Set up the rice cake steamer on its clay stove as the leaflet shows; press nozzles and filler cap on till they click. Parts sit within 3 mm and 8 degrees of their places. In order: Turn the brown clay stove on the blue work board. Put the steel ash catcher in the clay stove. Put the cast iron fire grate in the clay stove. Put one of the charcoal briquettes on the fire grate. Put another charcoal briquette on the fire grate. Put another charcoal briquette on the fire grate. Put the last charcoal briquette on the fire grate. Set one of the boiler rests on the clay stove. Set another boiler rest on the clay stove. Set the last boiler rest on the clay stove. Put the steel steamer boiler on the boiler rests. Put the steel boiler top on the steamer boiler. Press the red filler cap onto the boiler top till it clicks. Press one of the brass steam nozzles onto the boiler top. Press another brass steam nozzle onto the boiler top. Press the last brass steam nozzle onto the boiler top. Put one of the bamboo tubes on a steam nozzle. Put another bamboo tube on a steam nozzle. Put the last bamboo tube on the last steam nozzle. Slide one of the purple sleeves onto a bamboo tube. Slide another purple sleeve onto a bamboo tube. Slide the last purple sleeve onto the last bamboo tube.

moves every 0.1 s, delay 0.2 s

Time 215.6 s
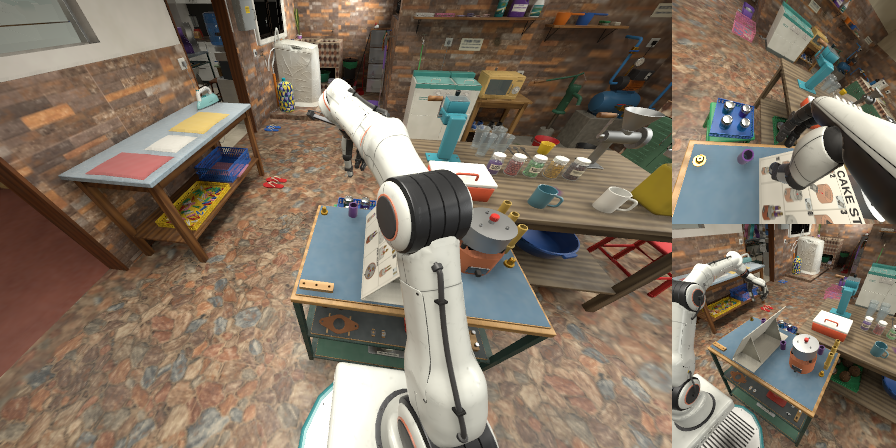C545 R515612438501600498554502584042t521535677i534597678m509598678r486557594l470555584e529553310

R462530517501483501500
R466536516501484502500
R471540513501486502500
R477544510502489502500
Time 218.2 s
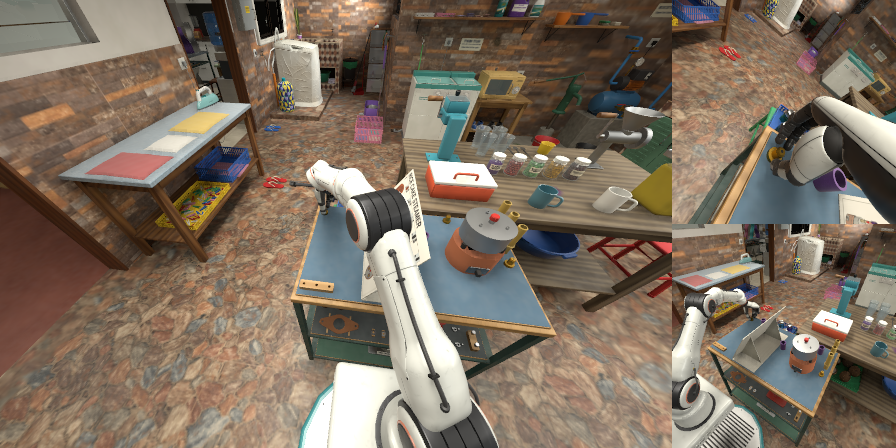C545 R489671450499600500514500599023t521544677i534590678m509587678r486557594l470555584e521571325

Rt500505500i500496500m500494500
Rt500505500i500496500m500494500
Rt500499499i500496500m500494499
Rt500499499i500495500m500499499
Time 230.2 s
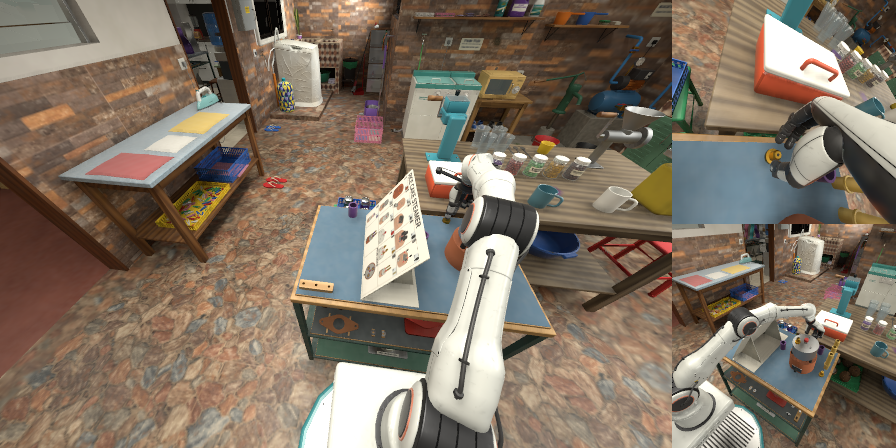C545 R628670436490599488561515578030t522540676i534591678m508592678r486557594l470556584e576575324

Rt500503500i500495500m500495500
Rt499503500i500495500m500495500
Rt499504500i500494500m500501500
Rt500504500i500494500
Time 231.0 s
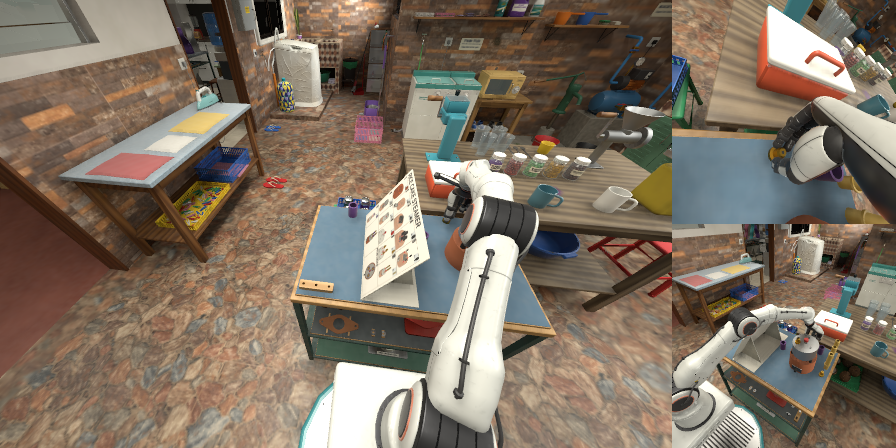C545 R628671436490599488561515578017t521546677i534582679m509587678r486557594l470556584e576575324

Rt502513496r500500496
Rm500494498r500500496l501501496
Rt501513496i499492497r500500496l501501497
Rm500494498r500501496l500501497
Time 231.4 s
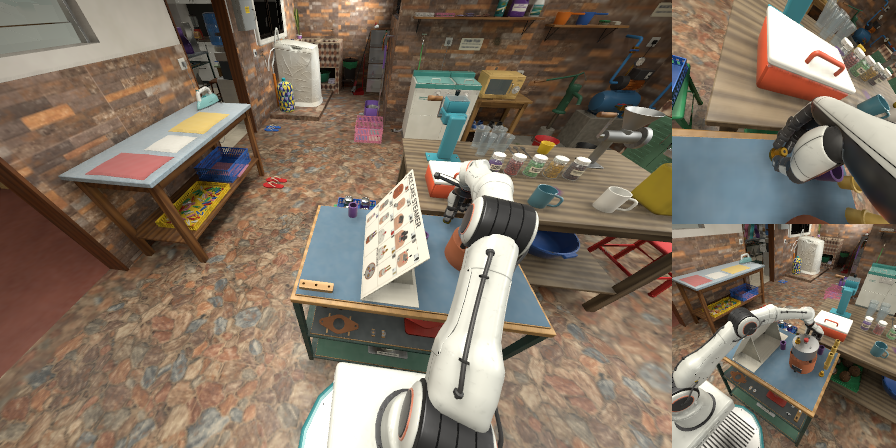C545 R628671436490599488561515578011t521549676i533579678m508583677r486557589l470557580e576575324

R499497499r500501496l500500497
R500488501i498493498r500501496l500501497
R502476502
R502460501t502513496m500493497r499501497l500501497
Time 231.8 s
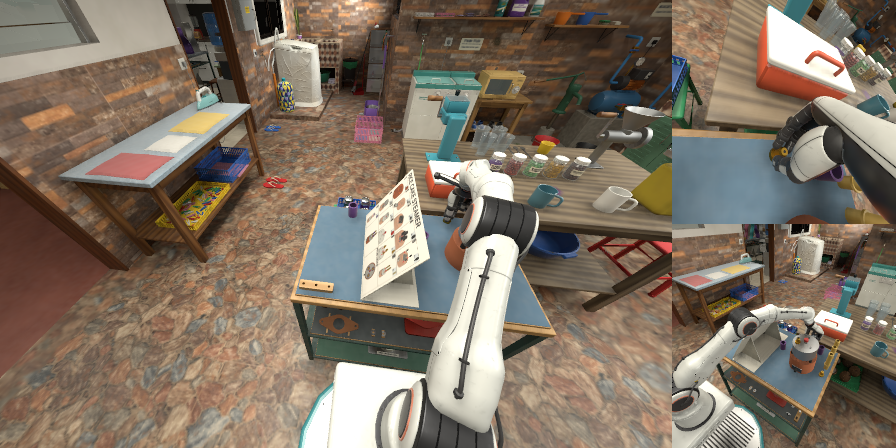C545 R628670436490599488561515578010t521549676i534578677m509583677r486558584l470558576e576575324

R502451499500501500500t502512497r499501497
R501447492500502500500t502513496r499502498
R501449484500504500500t502515495i498492497m499491496
R502452476500506500500t503518495i498491497m499490496r500502499
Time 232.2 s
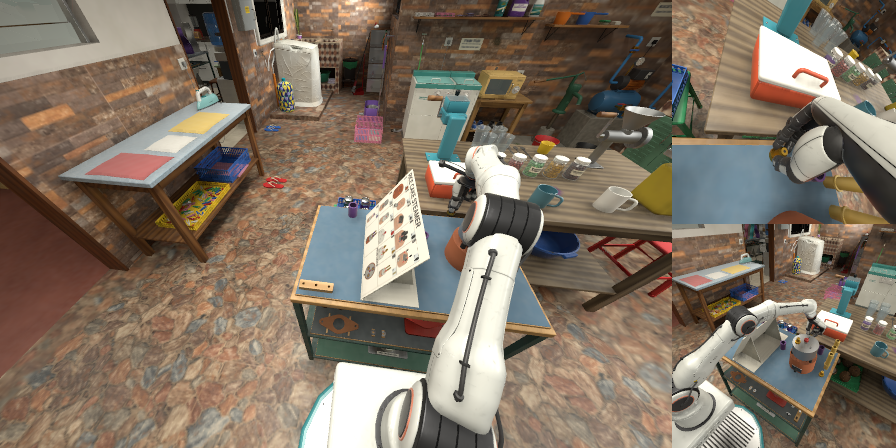C545 R629653436490599489562515577010t521549676i534578678m509583677r486559580l469559573e575570321

R503454470499507501500t503518494i498490496
R503458465499508501500
R504460462499509500500m500490495
R504462459499510500500
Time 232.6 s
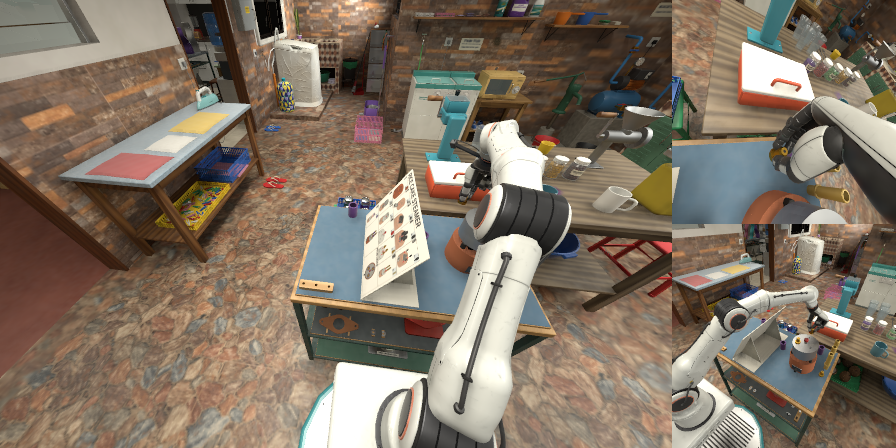C545 R630632426489599491569514571009t521550676i534578678m508582677r486561579l469559572e571557310

R504464458498510500500
R503472456498511501500
R504482456498511501500
R503499468498507500500
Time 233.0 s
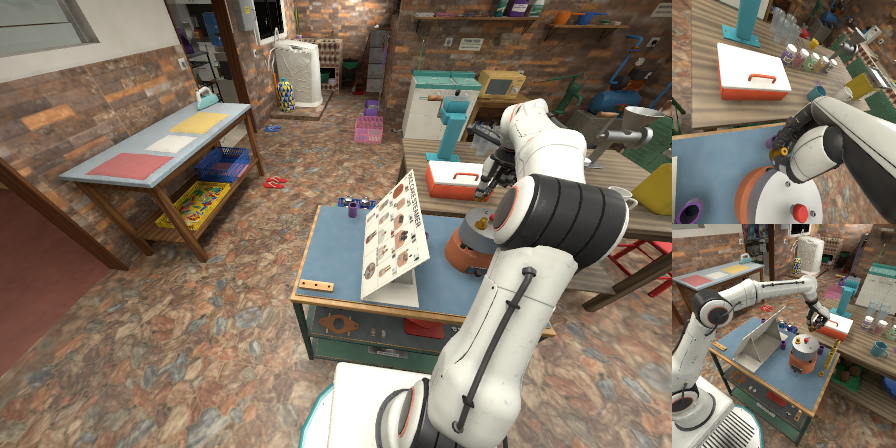C545 R632616406487599493580515558009t521550676i534578678m509582677r486561579l469559572e567546297

R501513484498503500500
R500514494
R500505497499501500500
hold
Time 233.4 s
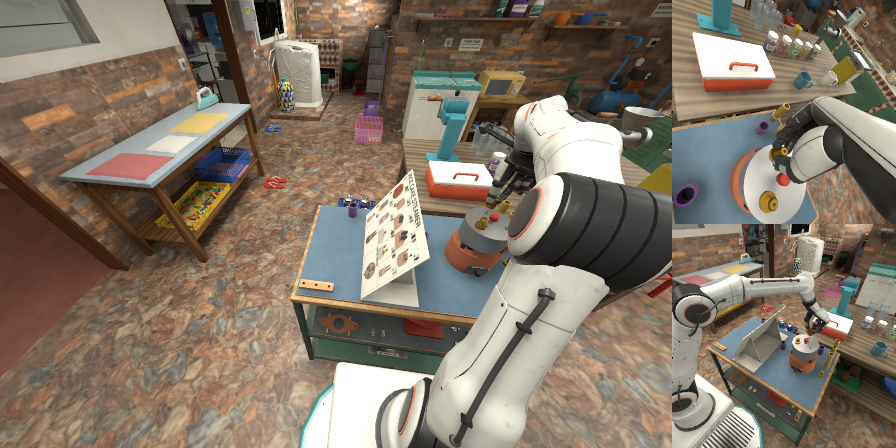C545 R633618398486599493584515552009t521550676i534578678m509582677r486561579l469559572e565543291

Rt502512497i498494498m499493497
R500499499500499501500
R500501497503500503500
R501503496505500505500
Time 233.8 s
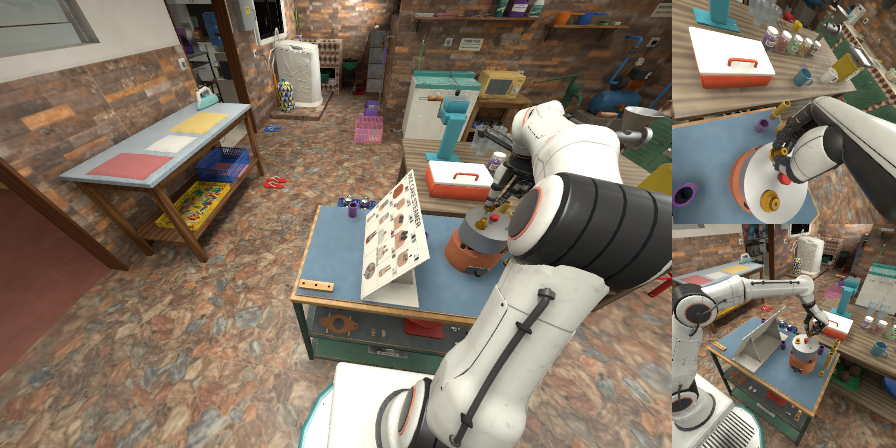C545 R633618397486599492584516552010t521549676i534578678m508582677r486561579l469559572e565543291

R502504495506500506500t502513496
R501505497504500504500t502515495i498492497m500491496
R500505498t502518494i498491496m500490495
R499504499
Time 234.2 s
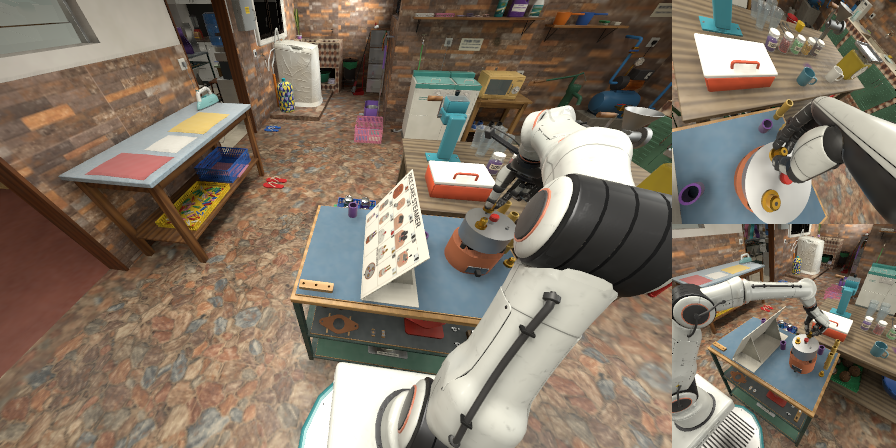C545 R633620397479598499583518553010t521549676i534578678m508582677r486561579l469559572e566542289

R499505499t501512497i498494498m500493497
R499506499t502514496i498493498m500492497
R499507499t502513496
R499509499t502515495i498492497m500491496
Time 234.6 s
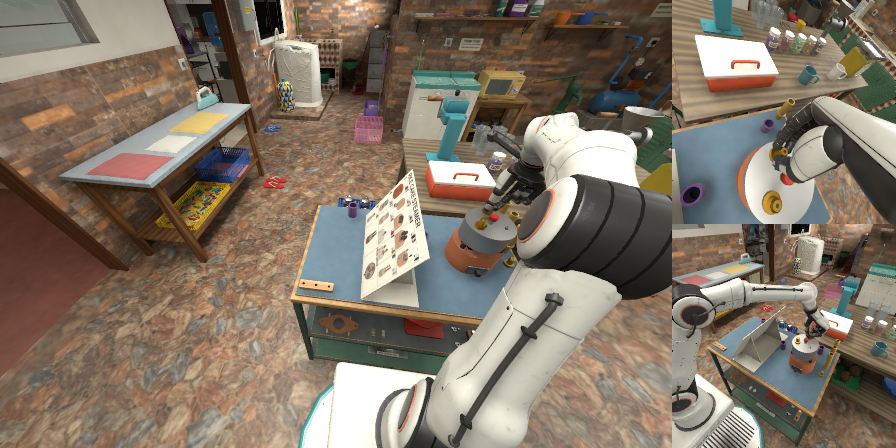C545 R633622397479598499583518553010t521549676i534578678m509582677r486561579l469559572e566542289

R499509499t502519493i498491496m499490495
Ri498491497
Ri498493497
hold
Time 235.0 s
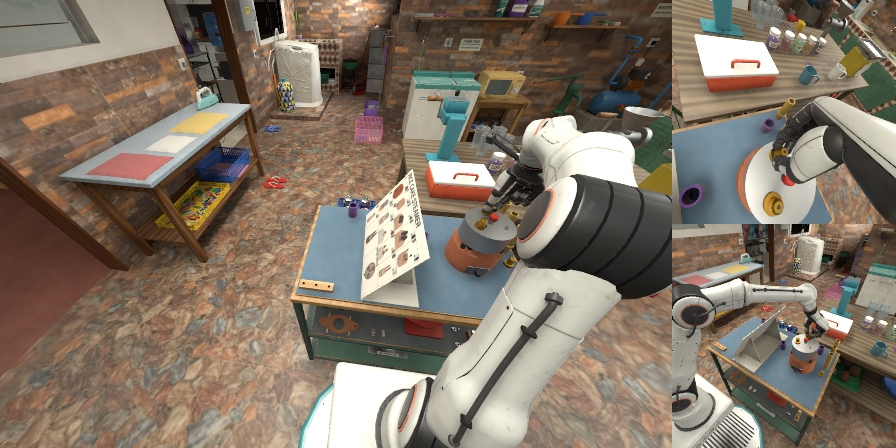C545 R633623397479598500583518553009t521549676i534577677m508581676r486561579l469559572e566542289

R499506498
R499503498
R500501498
R500499499
R500498499
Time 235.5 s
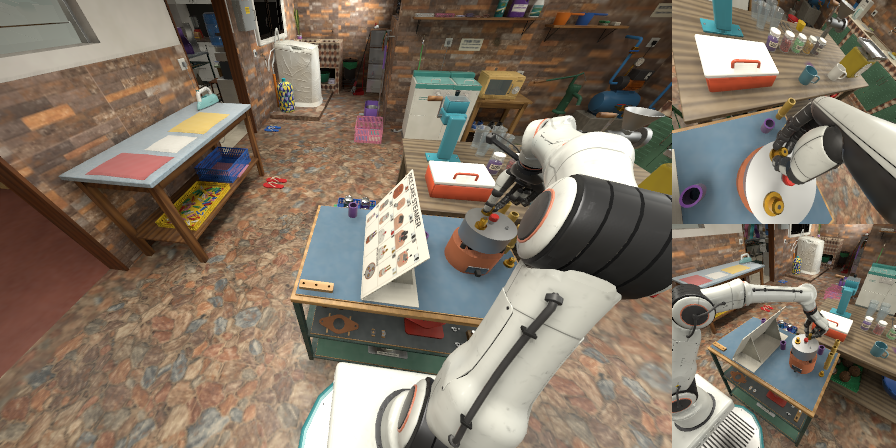C545 R633623397479598500583518553009t521549675i534577677m508581676r486561579l469559572e566542289

Rt502518494
Rt501513497i499495499m501494498
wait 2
R500500499m500493497
R499503499
R499505498
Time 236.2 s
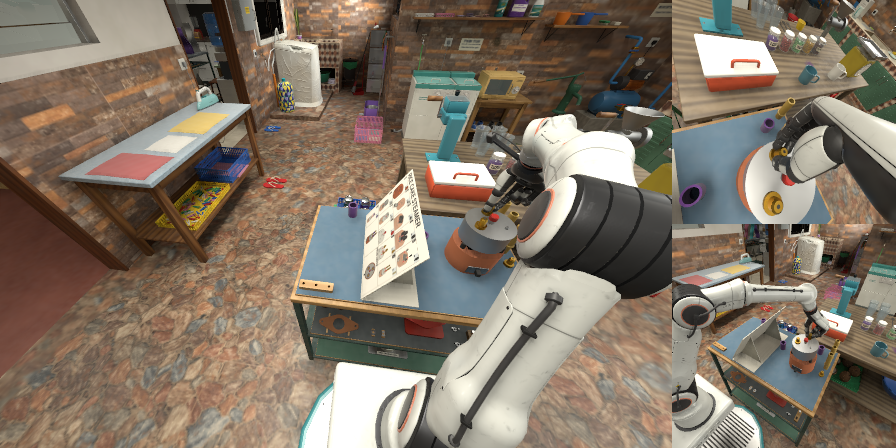C545 R633623397479598499583518553010t521549676i534578678m509582677r486561579l469559572e566542289

R499507498501501500500t501516495i498494498m499492497
R499510498t501518494i498493497m499491496
R498511498t501520493i498492497
R499510498499500501500i498493497m500491496
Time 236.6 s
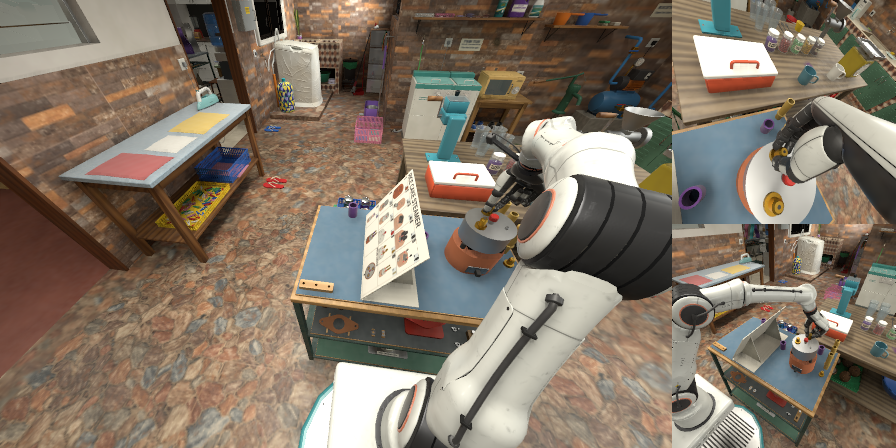C545 R634623397480598501583516553009t521548676i534577677m508581676r486561579l469559572e566542289

Rt502520493i498492497m500492497
hold
R499508498
R499506498
R499503498
R499501498
R500499499
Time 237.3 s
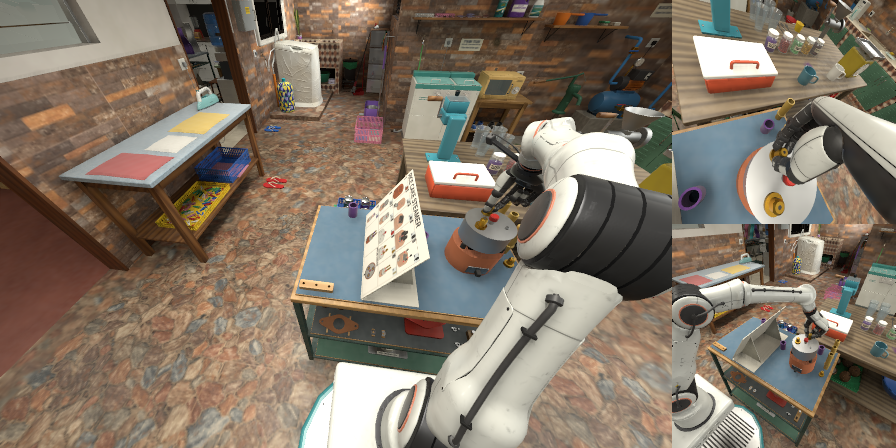C545 R633623397480598501583517553010t521548676i534577677m508581676r486561579l469559572e566542289

R500497499
Rt502518494i498493497m500493497
Rt501513496i498495498m500495498
Rt502514496i498494498m500494498
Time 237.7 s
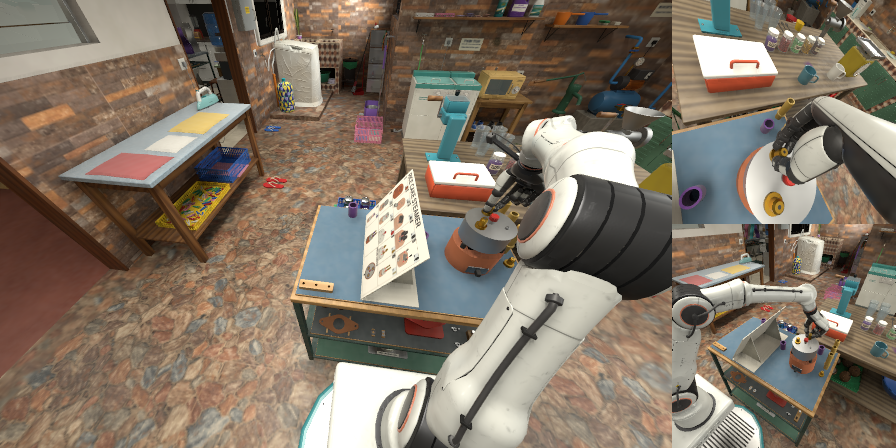C545 R633623397479598500583517553010t521548676i534577677m508581677r486561579l469559572e566542289

Rt502516495i498493497m500493497
hold
R499500499t502517495i498492497m500492497
R498501499t502515496i499493498m500493498
R498502498t501513496i499494498m500494497
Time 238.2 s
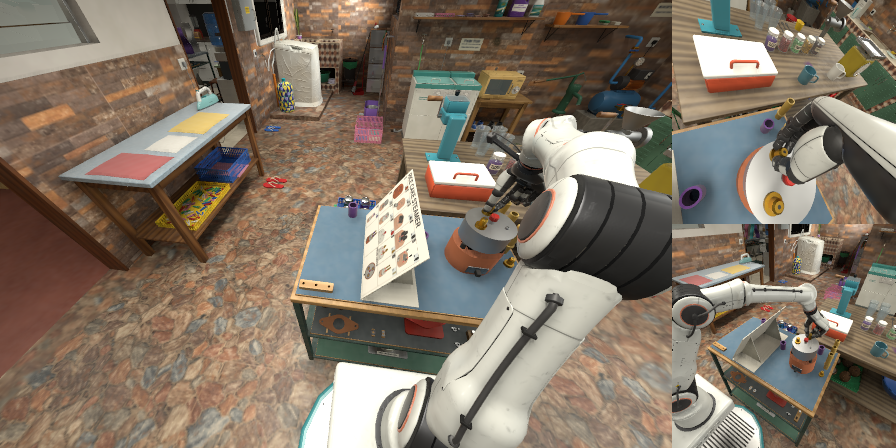C545 R633623397479598500583517553010t521548676i533577677m509582677r486561579l469559572e566542289

Rt501514496
R499503497t502516495i498493497m500493497
R499502497t502518494i498492497m500491496
R500502497t502519494i498491497
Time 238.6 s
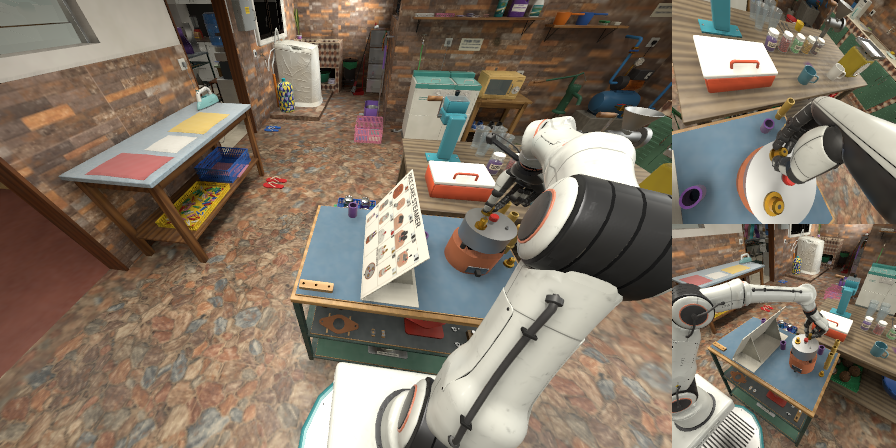C545 R633623397480598501583517553010t521549676i534577677m509582677r486561579l469559572e565542288

R501502498
R501501499
R501501499
R501502500
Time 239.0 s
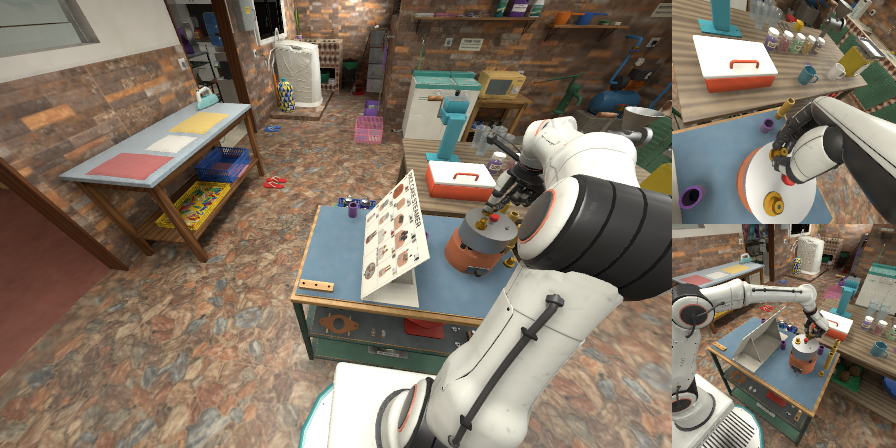C545 R634623397479598501583517553009t522549676i534577677m509582677r486561579l469559572e566542289

R501501501
R500501501
R498501500
R497502500
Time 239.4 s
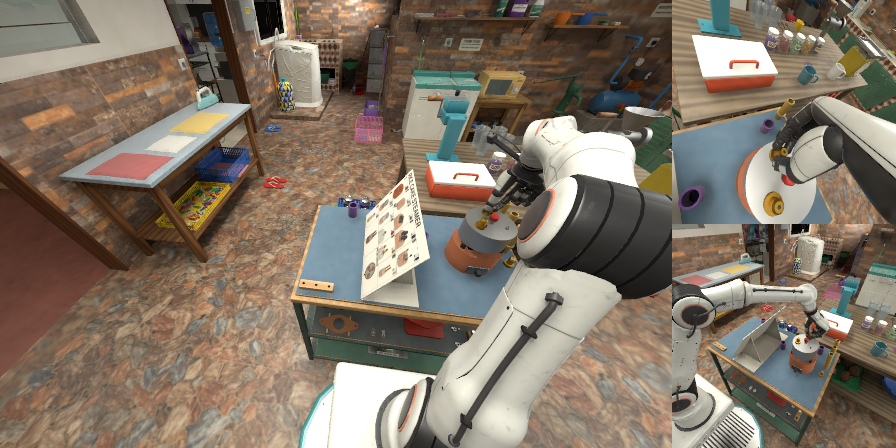C545 R634623397479598500583517553009t522548676i534577677m509582676r486561579l469559572e566542289

R497501499
R497501498
R497502498
R498502497
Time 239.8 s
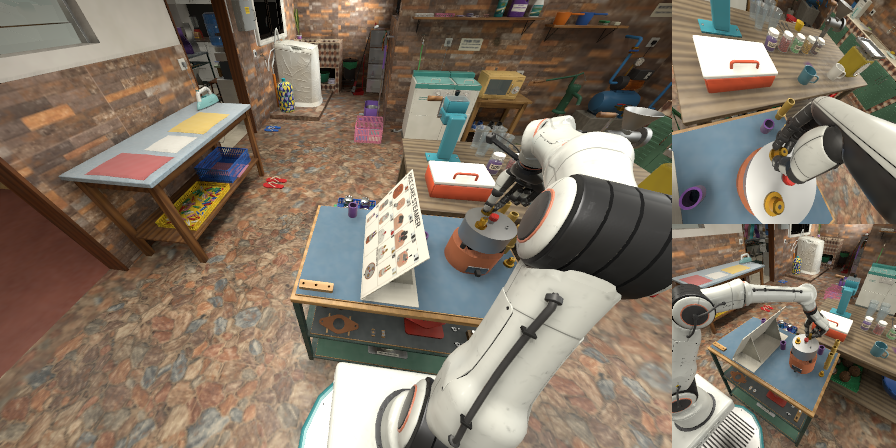C545 R633623397480598500583517553009t521549676i534577677m509582677r486561579l469559572e565542289

R499501497
R500501498
R501501499
hold
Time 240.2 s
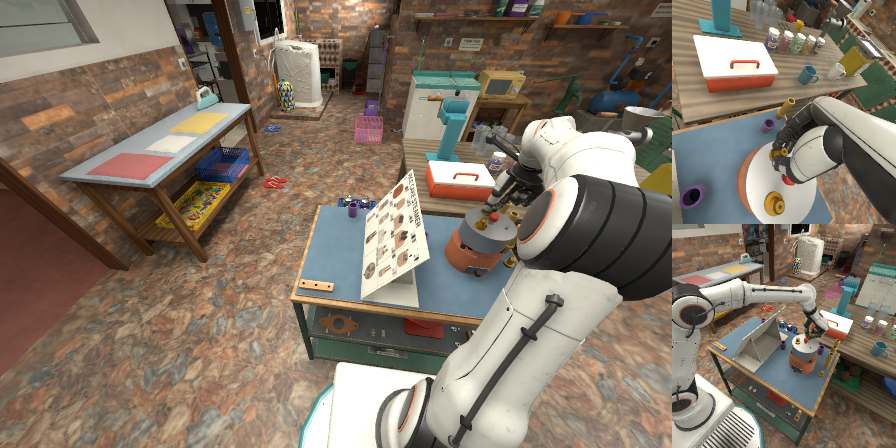C545 R633623397479598500583517553009t521549676i534577677m509582677r486561579l469559572e565542289

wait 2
R500504498
R500506498
R500508498
R500511498499500501500
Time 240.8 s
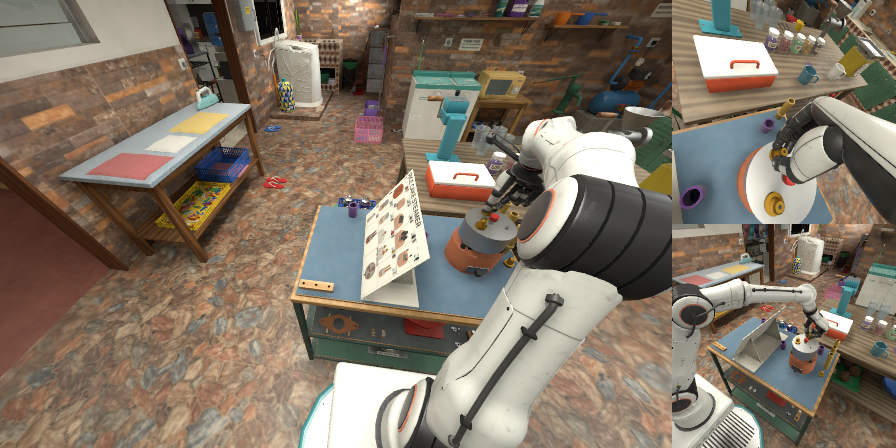C545 R633623397480598501583517553009t521548676i534576677m509581676r486561579l469559572e566542289

R499512498
hold
R499512497
hold
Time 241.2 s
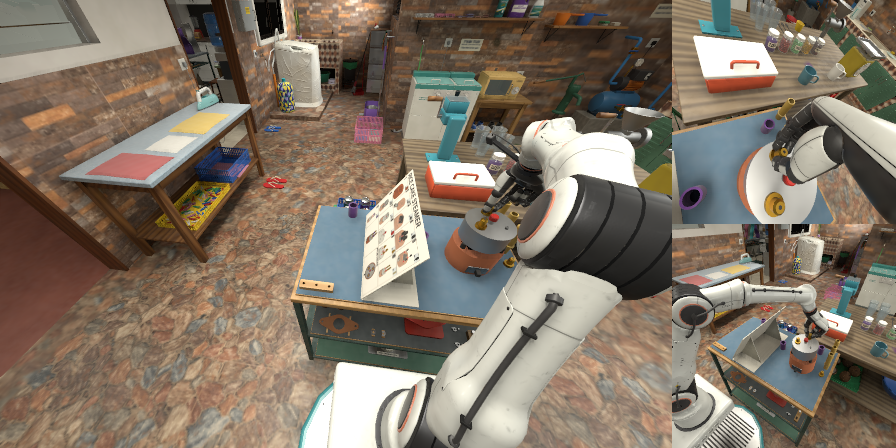C545 R634623397480598501583517553009t522548676i534576677m509581676r486561579l469559572e566542289

hold
R500509498
R500507498
R500504498
R500502498
R501500498
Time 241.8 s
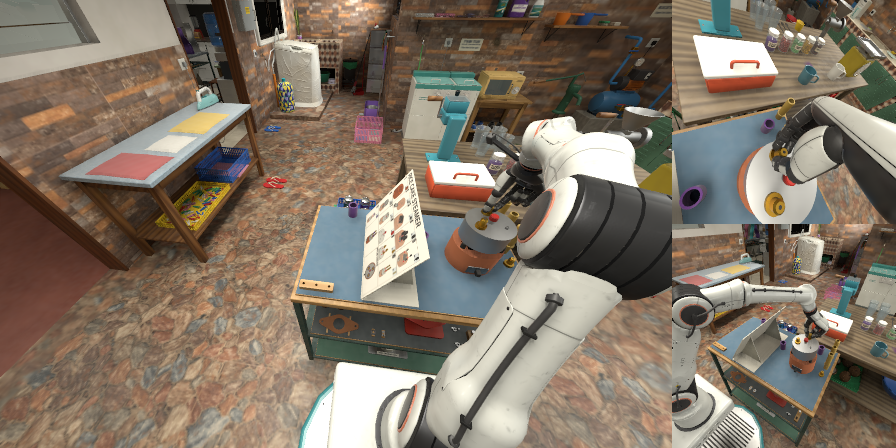C545 R633623397479598501583517553010t522548676i534576677m509581676r486561579l469559572e566542289

hold
R500500498
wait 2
R499500499499499497500
R497499499498499492500
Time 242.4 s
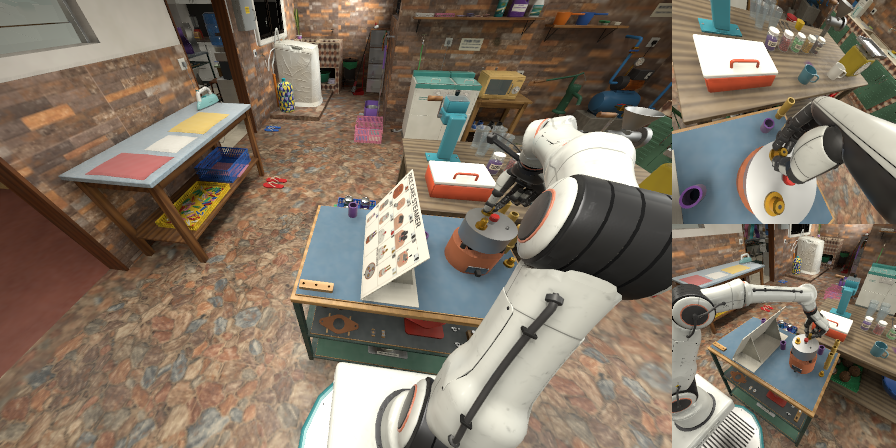C545 R633623397479598500583518553010t521548676i534576677m509582676r486561579l469559572e566542289

R496499499499500491500
R497499499
R499501499
R499503499t502516495i497493497m499492497
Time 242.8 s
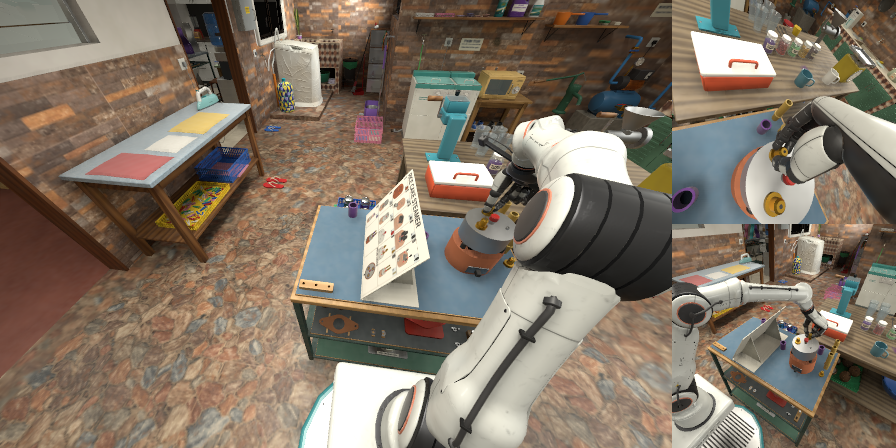C545 R633623397489599499584510553009t521549676i534577677m509582677r486561579l469559572e563541288

R499505499t502514496i498494498m499494498
R499508499t502516495i498493497m499493497
R500509499499500500500t502518494i498491496m500492496
R500511498t503519494
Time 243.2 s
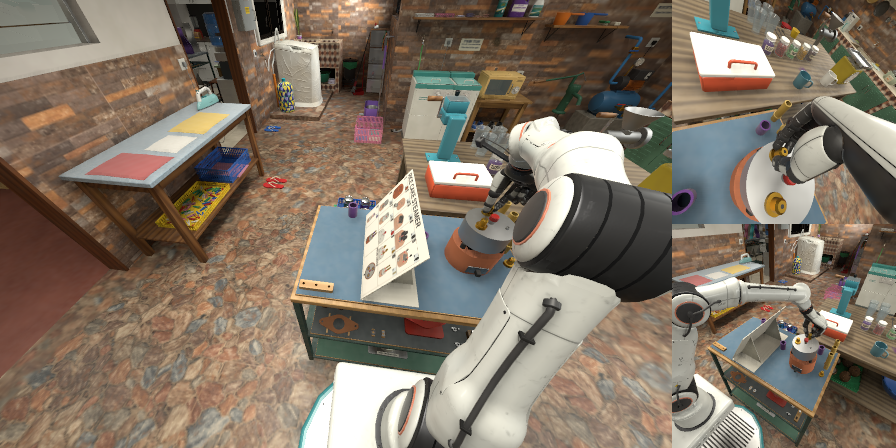C545 R633623397489599499584510553009t521549676i534577677m508581676r486561579l469559572e563541288

R500512498t503520494i498492497m500492497
hold
hold
hold
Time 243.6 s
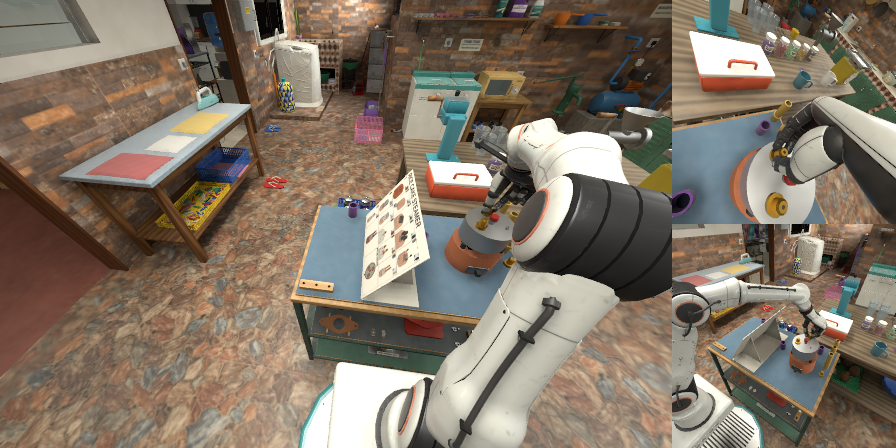C545 R633623397490599499584509553009t522548676i534576677m509581676r486561579l469559572e563541288

R500510498
R500508498
R500505498
R501503499
R501502499
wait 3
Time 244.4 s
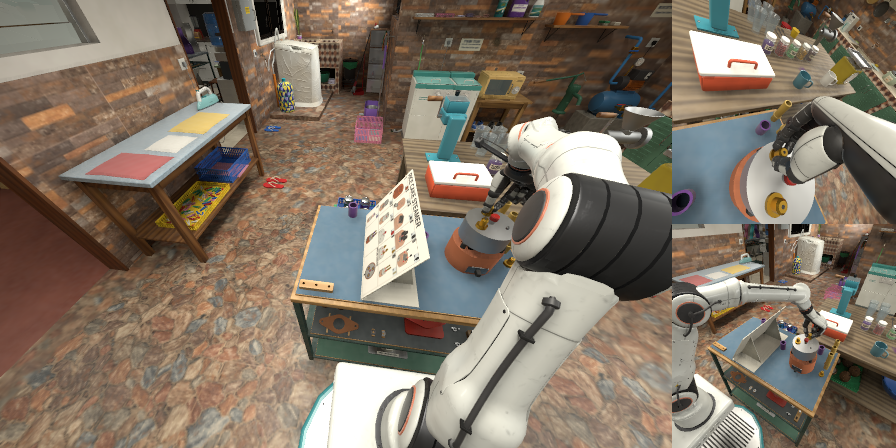C545 R633623397489599498584510553010t522548676i534576677m509581676r486561579l469559572e563541288

R501501499
R501501499500501500500
hold
R500501499500501500500
R501501499500502501500
hold
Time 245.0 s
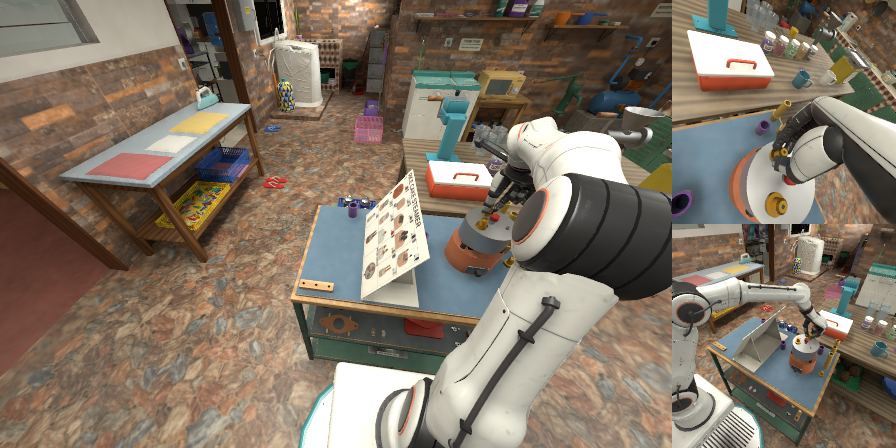C545 R633623397490599498585510552009t522548676i534577677m509581676r486561579l469559572e563541288

R501501499500501500500
R501502499500501500500
hold
hold
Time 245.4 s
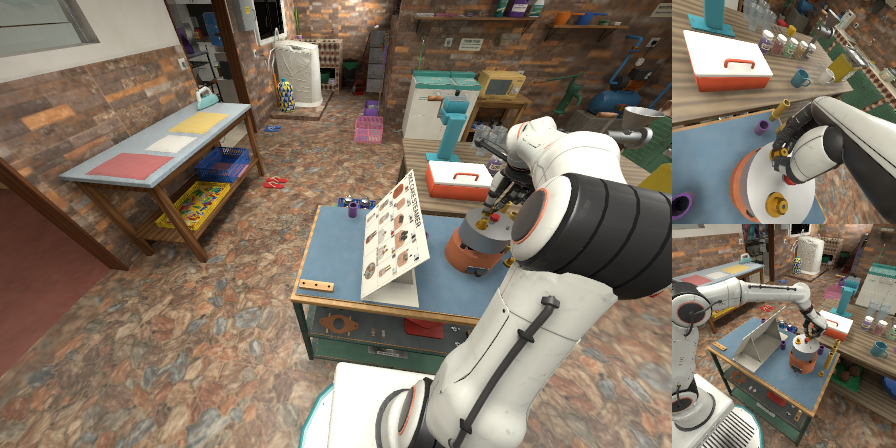C545 R634623397489599499586510550009t521548676i534576677m509581676r486561579l469559572e563541288

R500503499t501510497i499496498m500496498
Rt501500500i500499500m500499500
Rt500499500i500501500m500501500
Rt500499500i500502500m500502500
Rt500499499i500504500m500503500
Rt500498500i500505501m500503501
Rt500492500i501514501m500511501r500500504l501498504
R500499498t500489501i502524502m500518502r500498505l500498505
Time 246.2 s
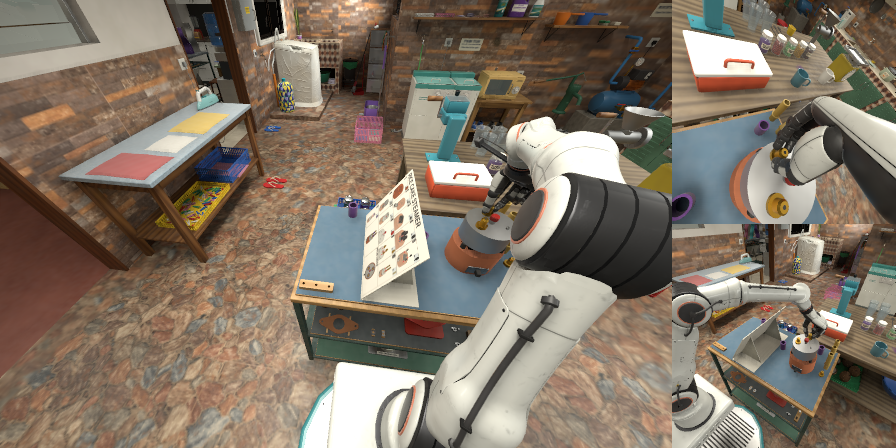C545 R634624397489599499586510550014t521545676i533577676m509583676r486561579l469559572e563541289

R501489498t500493500i500522501m500520502r500497510l501497505
R501475499i499508500m500510501l501499506
R503461497i499499500m500499500r500501505l501499505
R509457494501501501500m500495500r500500503l500500505
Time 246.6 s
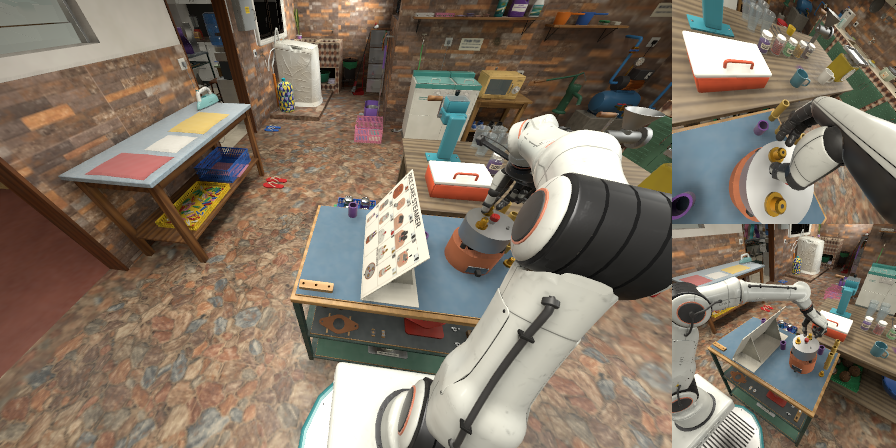C545 R634619397489599499586510550045t521536676i534601677m509603678r486558589l470556579e563541288

R524475484502503503500r500500503
R538497475503505504500r500499502
R544515471504505505500l501500501
R542521472505505505500r500499501
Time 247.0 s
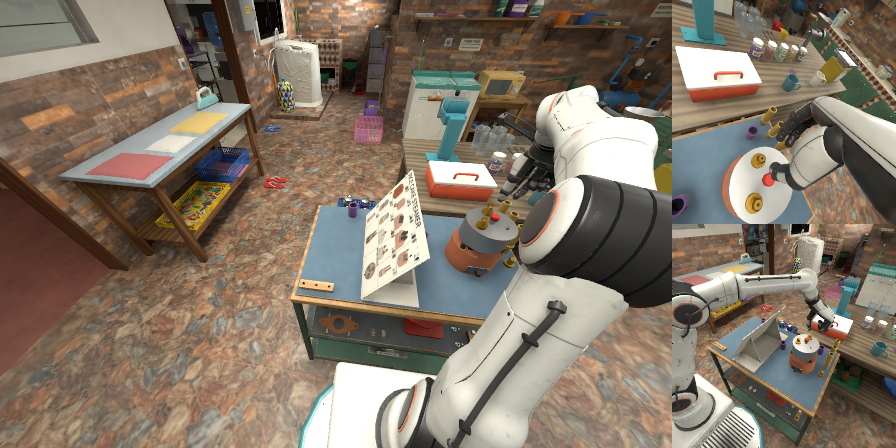C545 R643609391486599502588512546042t521535676i534598678m509598678r486558593l469556584e566540286

R539528474505505504500
R535534476504505503500
R529540480503504502500
R523545484502504501500
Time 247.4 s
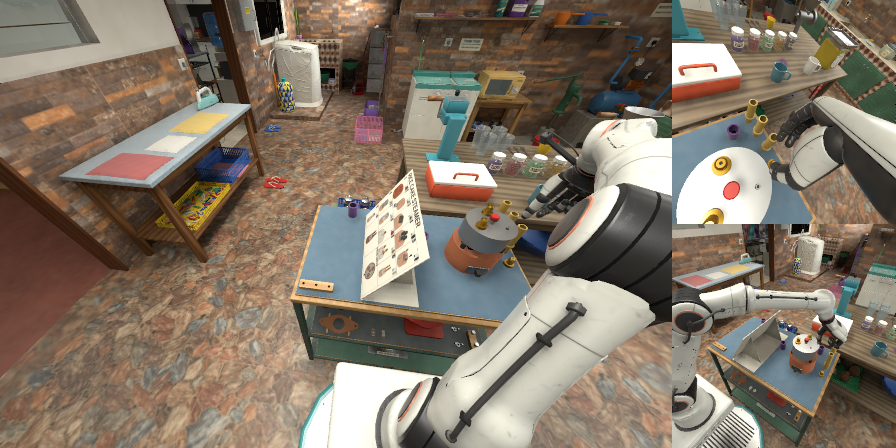C545 R660620381479597510590515541042t521535676i534598678m509598678r486557594l470556585e573542284

R517549488502503501500
R511551491
R506552494501501499500
R502550496501501499500
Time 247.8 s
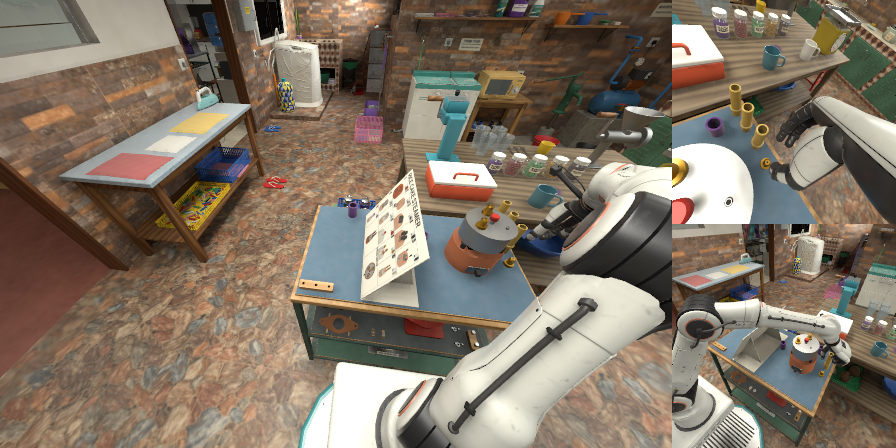C545 R669642376476596513591517539042t521535676i534598678m509598678r486557594l470556585e580546286

R500539498
R499527499
R498514500
hold
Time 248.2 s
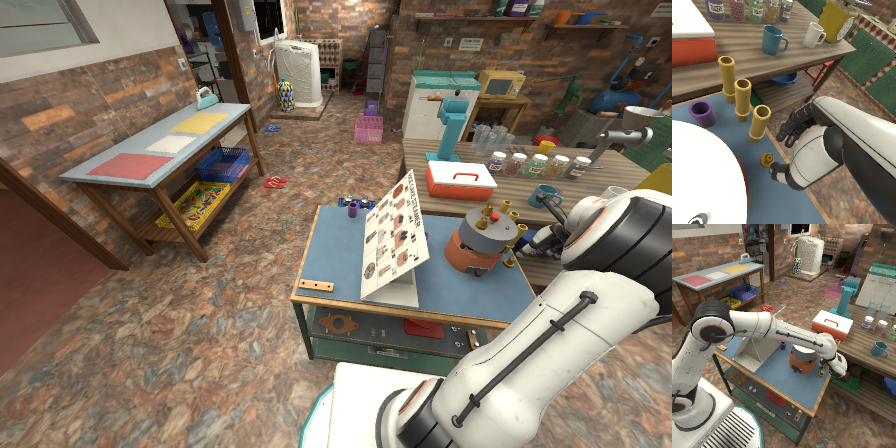C545 R670659375477596514591517538042t521535676i534598678m509598678r486557594l470556585e584549289

hold
hold
R496509501t500501500i500499500m500498500
R493519503500500499500t500504500i500496500m500496500
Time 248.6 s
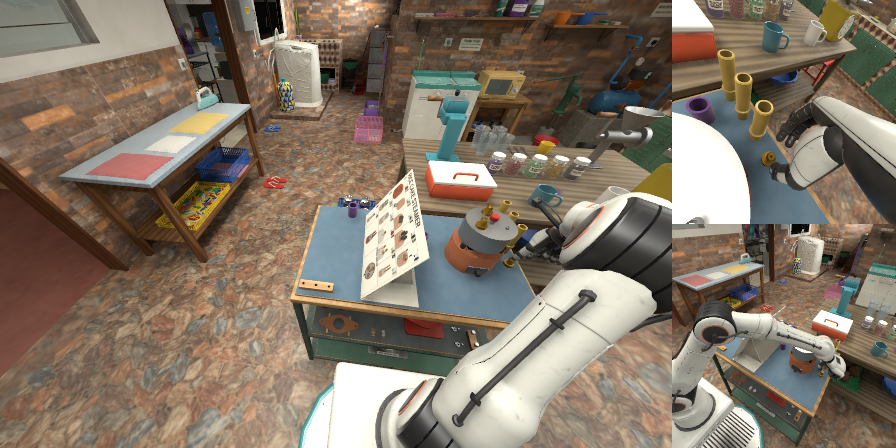C545 R670661375477596514591516538042t521535676i534598678m509598678r486557594l470556585e584550289

R492523504m500495500
R494519503t500503500i500496500m500495500
R497511501t500503500i500496500m500495500
Rm500495500
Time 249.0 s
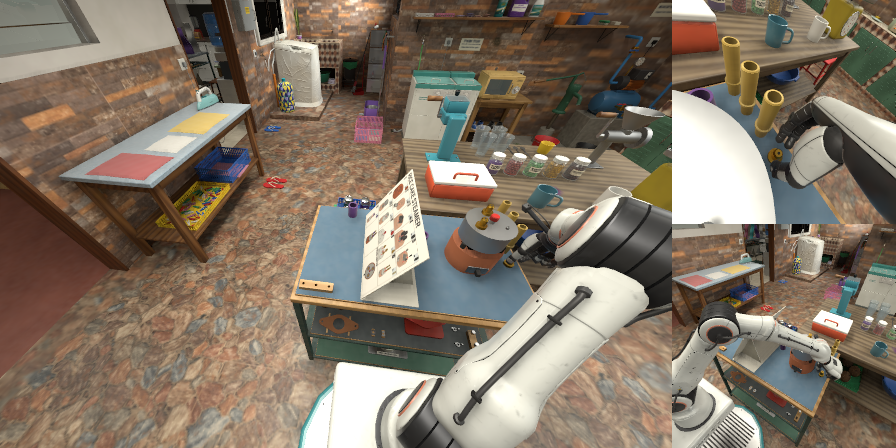C545 R667670376478597514591516538032t521539676i534593678m509592678r486557594l470556585e585552292

R499498499t500503500i500496500m500495500
R499499499t500503500i500496500m500495500
Rt500503500i500496500m500495500
Rt500504500i500496500m500501500
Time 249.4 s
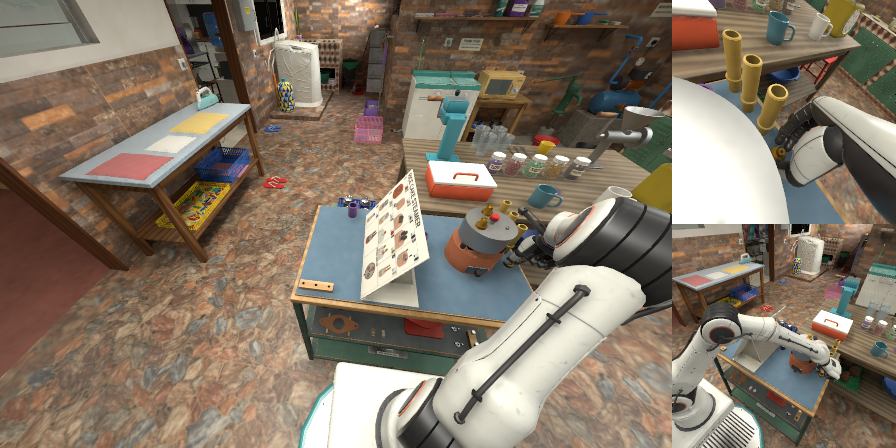C545 R667670376478597514591515538024t522542676i534589678m508586678r486557594l470556585e586552292

Ri500496500
Rt500504500i500496500
Rt500504500i500496500
Rt500499500i500496500
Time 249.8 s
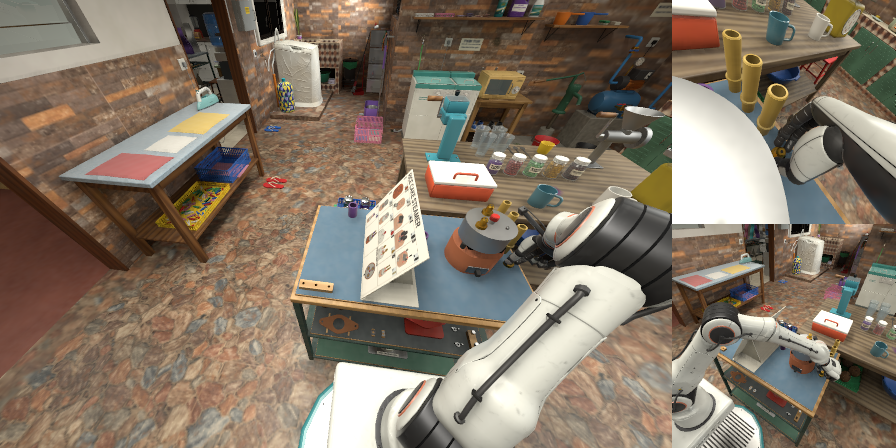C545 R667671376478597514591515538017t522547676i534583678m508586678r486557594l470556585e586552292

Rt500501500i499500500
Rt500509498i499497499m500497499r500500498l500500499
Rt501517496i499494498m500493498r500500496l500500496
Rt501513496i499495498m500494498r500500496l501501496
